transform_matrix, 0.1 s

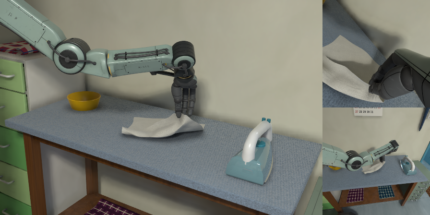R 506 -518 112, 0 0 -100, 94 35 0, 0, tips 22 50 149, 28 63 151, 6 59 150, -16 58 146. Camera -582 -1088 560, 81 48 -33, 52 -85 2
matrix: -0.351 0.936 0.000 0.506 0.936 0.351 -0.004 -0.518 -0.004 -0.001 -1.000 0.112; gripper: 0.000; thumb: 0.022 0.050 0.149; index: 0.028 0.063 0.151; middle: 0.006 0.059 0.150; ring: -0.016 0.058 0.146

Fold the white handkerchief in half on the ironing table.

matrix: -0.326 0.945 0.000 0.513 0.945 0.326 -0.004 -0.516 -0.004 -0.001 -1.000 0.109; thumb: 0.023 0.083 0.133; index: 0.026 0.041 0.141; middle: 0.006 0.048 0.145
